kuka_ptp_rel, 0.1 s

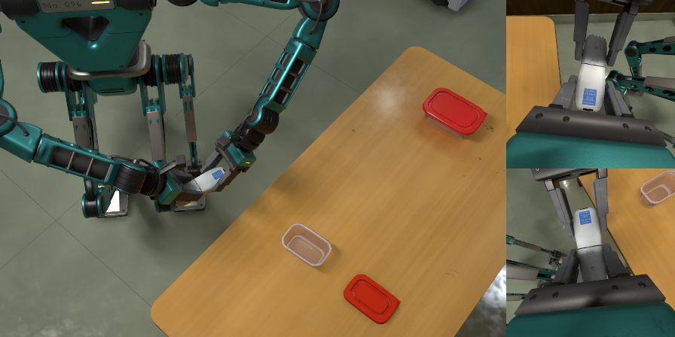R joints 75 -7 -115 67 -56 37 -64, 350 199 146, -28 57 -77, 90 44 0, 47. L joints 30 82 -78 115 -62 17 -74, 323 253 138, 31 -63 -71, -90 -44 0, 51. Torso joints 7. Camera 1059 308 1367, -52 3 -85, 8 100 -1

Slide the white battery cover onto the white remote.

R: PTP_REL {A1 0.04, A2 -0.10, A3 0.01, A4 -0.04, A5 0.01, A6 0.01, A7 0.08}
R: GRIP(37.1)
L: GRIP(41.5)
